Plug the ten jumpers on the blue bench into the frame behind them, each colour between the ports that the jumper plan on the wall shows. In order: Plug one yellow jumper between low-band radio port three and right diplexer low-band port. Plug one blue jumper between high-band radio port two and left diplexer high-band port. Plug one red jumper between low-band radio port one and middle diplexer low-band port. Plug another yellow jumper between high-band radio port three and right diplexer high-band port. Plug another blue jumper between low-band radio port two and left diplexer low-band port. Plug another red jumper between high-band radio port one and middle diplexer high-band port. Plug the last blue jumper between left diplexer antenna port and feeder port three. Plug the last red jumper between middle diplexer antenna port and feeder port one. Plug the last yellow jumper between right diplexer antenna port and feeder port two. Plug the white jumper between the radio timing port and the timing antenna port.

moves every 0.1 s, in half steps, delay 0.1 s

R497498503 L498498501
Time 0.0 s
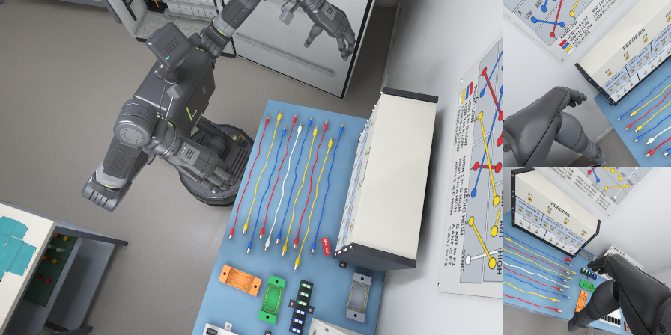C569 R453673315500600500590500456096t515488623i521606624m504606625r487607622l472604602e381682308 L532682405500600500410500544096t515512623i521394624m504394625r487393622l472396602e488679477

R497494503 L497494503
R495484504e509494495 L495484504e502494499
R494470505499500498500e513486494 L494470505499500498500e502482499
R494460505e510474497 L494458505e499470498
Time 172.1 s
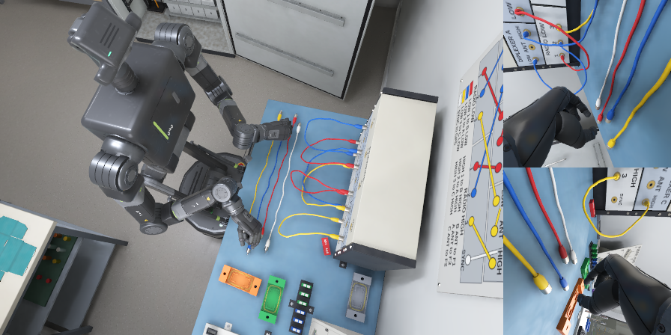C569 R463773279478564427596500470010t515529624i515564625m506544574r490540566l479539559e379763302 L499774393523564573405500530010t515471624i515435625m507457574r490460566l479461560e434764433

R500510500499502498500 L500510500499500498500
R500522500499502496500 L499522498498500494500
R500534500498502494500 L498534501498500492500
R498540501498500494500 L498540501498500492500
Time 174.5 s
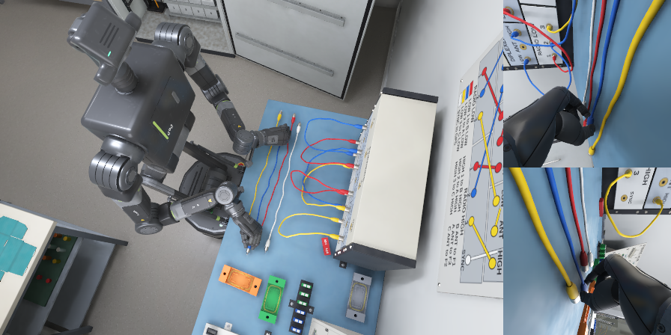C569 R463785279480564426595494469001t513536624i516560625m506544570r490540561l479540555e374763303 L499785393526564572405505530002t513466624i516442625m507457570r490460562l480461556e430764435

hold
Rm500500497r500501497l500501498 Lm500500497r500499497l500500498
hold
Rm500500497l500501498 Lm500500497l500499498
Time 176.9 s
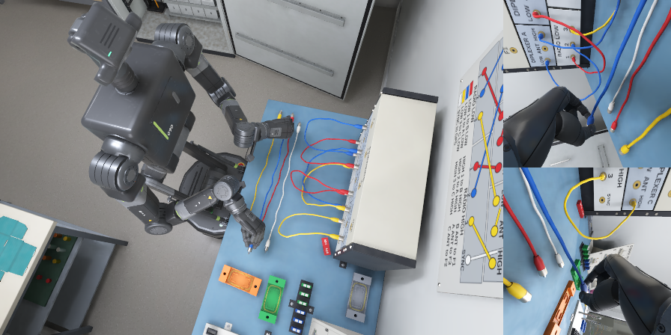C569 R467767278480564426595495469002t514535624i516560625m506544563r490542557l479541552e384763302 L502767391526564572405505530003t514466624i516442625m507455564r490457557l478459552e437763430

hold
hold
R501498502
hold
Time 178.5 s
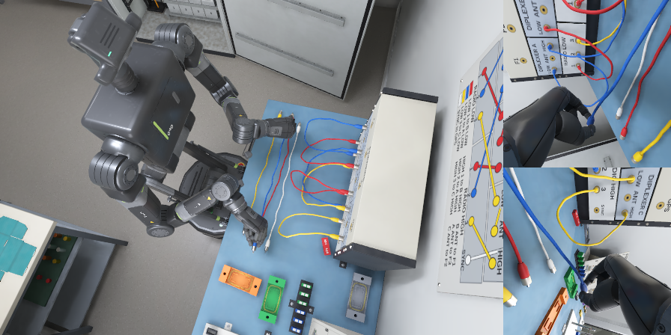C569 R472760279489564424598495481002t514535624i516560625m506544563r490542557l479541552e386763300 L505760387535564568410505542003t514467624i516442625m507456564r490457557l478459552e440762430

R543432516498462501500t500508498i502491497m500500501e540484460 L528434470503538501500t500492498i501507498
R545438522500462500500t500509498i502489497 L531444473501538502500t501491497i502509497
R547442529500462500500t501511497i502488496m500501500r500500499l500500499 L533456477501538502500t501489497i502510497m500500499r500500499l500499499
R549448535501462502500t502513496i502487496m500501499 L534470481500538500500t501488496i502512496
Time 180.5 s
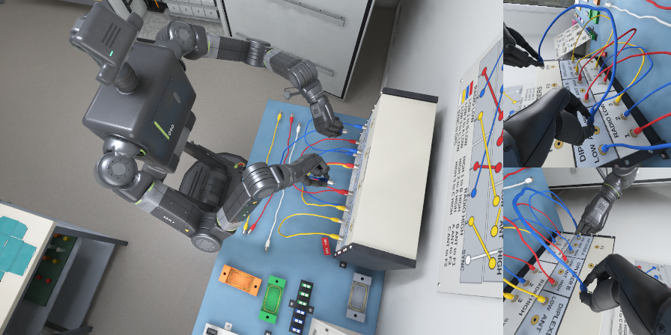C569 R527710317570565470539500592002t513535624i516558625m506545563r490543556l478542551e438733285 L546735365575564483523500597002t513466624i516442625m507456563r490457556l478458551e476735453

R509486508 L539532485500510500500t503490497i501509497m500499499
Rt503511497i501490497 L525524488t503494498i501505498m500499500
Rt503507498i501494498 L515516493t502494498
L505506496m499501501r500500501
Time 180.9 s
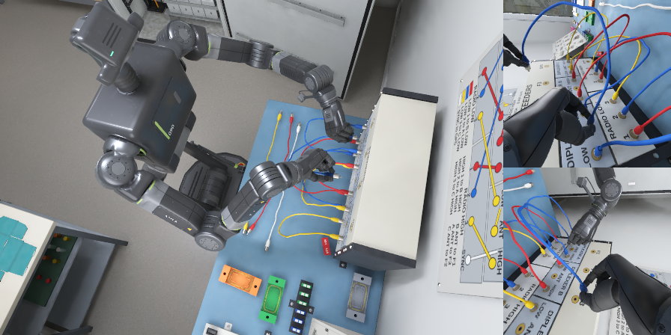C569 R529707319572565475533500594002t514535624i516559625m506545563r490543556l478542551e442730285 L554742362573564478529500596003t515466624i516442625m507455563r490457556l478458551e479734449

Rm500499501r500499501l501499501 Lt500493498l501501501
Rt501508498
R497498499500498500500
hold
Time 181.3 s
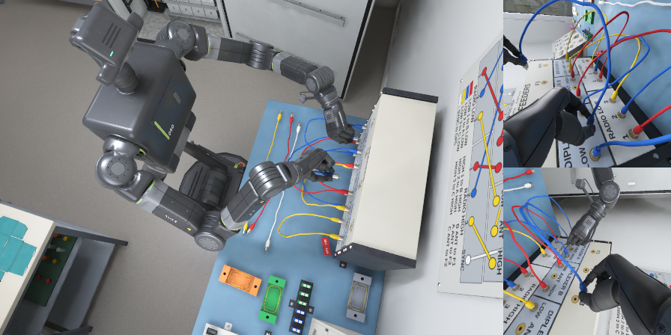C569 R529707319572565475533500594002t514535624i516559625m506544564r490542557l479541552e442730285 L554742362573564478529500596003t514466624i516441625m506456564r490458557l479459552e479734449

R497498499
hold
hold
R496498499
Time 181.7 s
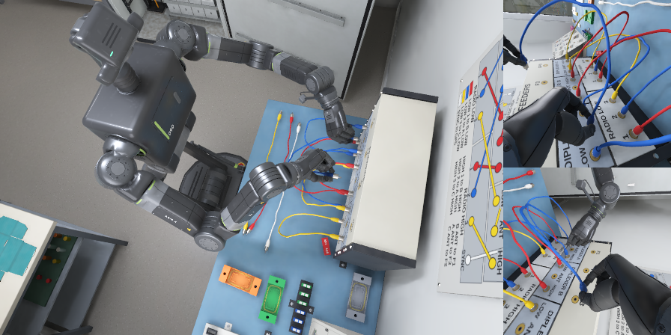C569 R529708319572565475532500595002t514535624i516559625m506544564r490542557l479541552e442730285 L554742362573564478529500596003t514466624i516441625m506456564r490458557l479459552e479734449

R495496497 L494496500
R495496497
R496496499
L497498499
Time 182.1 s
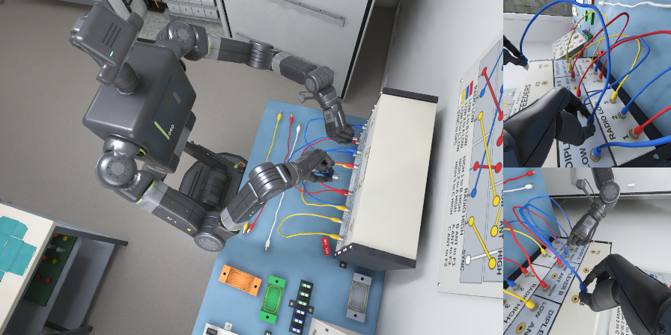C569 R529707319572565475532500595002t514535624i516559625m506544564r490542557l479541552e442730285 L554742362573564478529500596003t514466624i516441625m506456564r490458557l479459552e478734449

hold
hold
hold
L504496499
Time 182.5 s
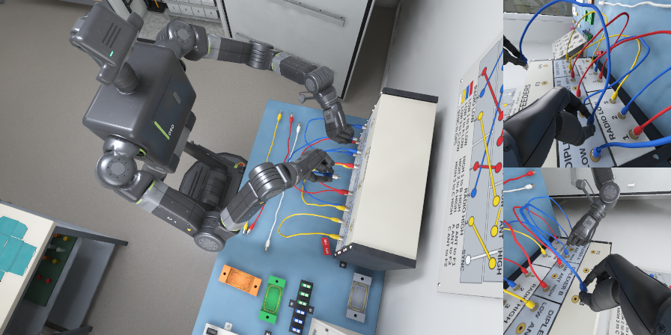C569 R529707319572565475532500595002t514535624i516559625m506544564r490542557l479541552e442730285 L554742362573564478529500596003t514466624i516441625m506456564r490458557l479459552e478734449

L510496497501502502500
L513496496
Rt500507498 L514498498501500502500
L511498496499498498500
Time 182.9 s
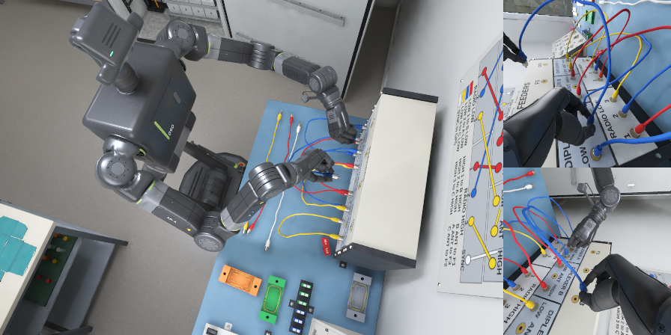C569 R529707319572565475532500595002t514535624i516559625m506544564r490542557l479541552e442730285 L557742362572565478529500596003t514466624i516441625m506456564r490458557l479459552e480733447

L508498498498498494500
L504498499494500481500
L504498501491500471500t499492498i501508498
L503500501490498468500t499490497i501509497r500500499l500499499
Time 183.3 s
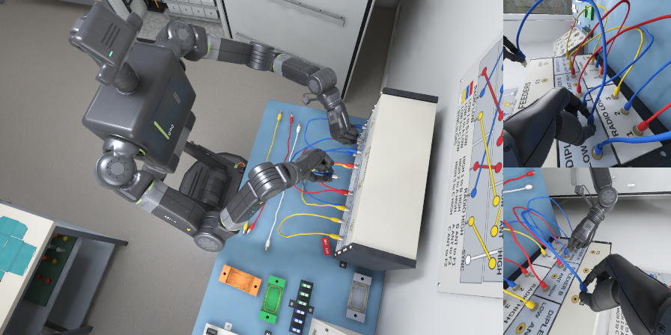C569 R528707319572565475532500595002t514535624i516559625m506544564r490542557l479541552e442730285 L558742361579556476529500596002t515466624i516442625m506456564r490458557l479459552e478735448

L503498501491498471500t499489497i501511497m500499500
L503500501494498481500t500488496i502512496m500499499r500499499
Lt500486495i502514495
Li502515494
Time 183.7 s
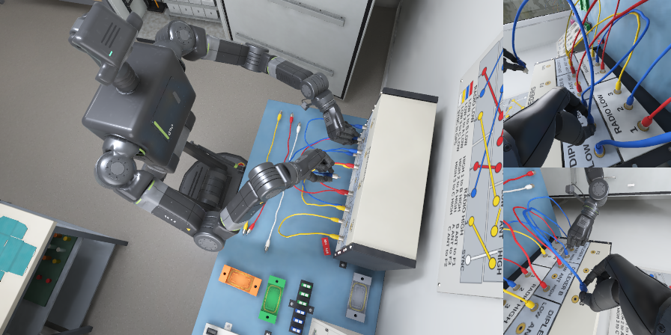C569 R528707319572565475532500595002t514535624i516559625m506544564r490542557l479541552e442730285 L558742361586545474528501596002t515465624i516442625m506455563r490457556l478458551e474739450

hold
Lt500486495
hold
Lt500483494i503516494
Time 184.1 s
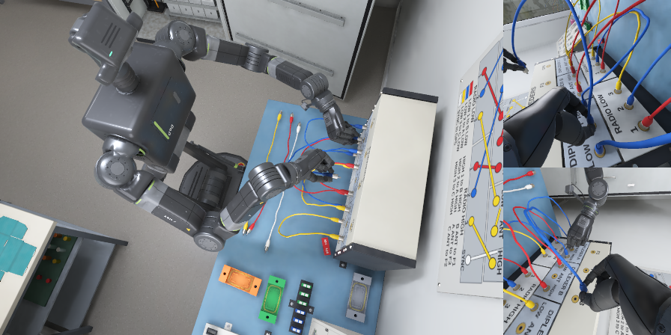C569 R529707319572565475532500595002t514535624i516559625m506544564r490542557l479541552e442730285 L558742361586544474528501596002t515466624i516442625m506455563r490457556l478458551e474739450

L507494502t502473489i505525488m500501501
L511494501t503467484i506532483
L516494499501502497500t503467484
L521496500m500499500
